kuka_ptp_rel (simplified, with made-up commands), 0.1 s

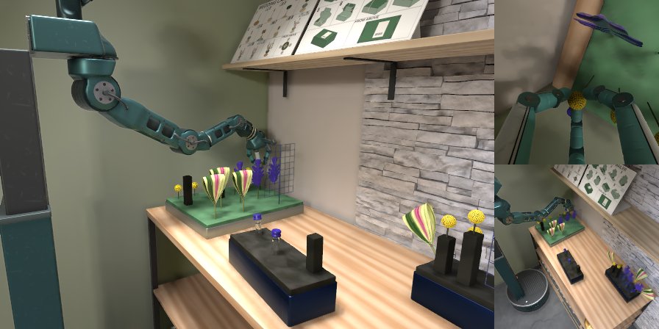R joints -15 55 53 -15 -49 -151, 769 168 175, 36 16 -92, -93 14 -34, 22, tips 0 -19 152, 16 9 151, -17 10 152. Torso joints 711. Base. Camera -81 -1057 489, 52 83 -21, 85 -53 1

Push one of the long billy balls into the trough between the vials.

PTP_REL {A1 0.00, A2 0.85, A3 1.16, A4 0.38, A5 -1.98, A6 -0.62}
GRIP(6.4)
SET_thumb({thumb_x 0.0, thumb_y 1.1, thumb_z -1.0})
SET_index({index_x -2.1, index_y -1.0, index_z -1.0})
SET_middle({middle_x 1.2, middle_y -1.1, middle_z -1.0})
